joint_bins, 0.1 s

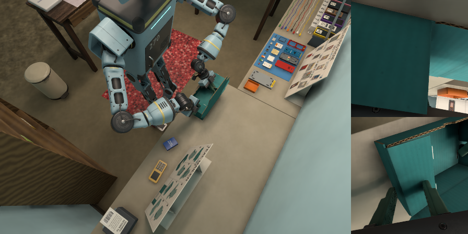R joints 68 52 -85 113 63 -51 71, 418 -153 74, 23 42 -88, 8 89 45, 44. L joints 85 16 -123 104 16 -73 114, 447 48 24, 69 -5 -72, 10 100 2, 3. Torso joints 505. Base. Camera 598 -639 1120, -23 33 -92, 86 52 -3

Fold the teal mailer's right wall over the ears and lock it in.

127 123 126 132 106 116 142 102 128 128 128 128 128 128 128 0 128 128 128 128
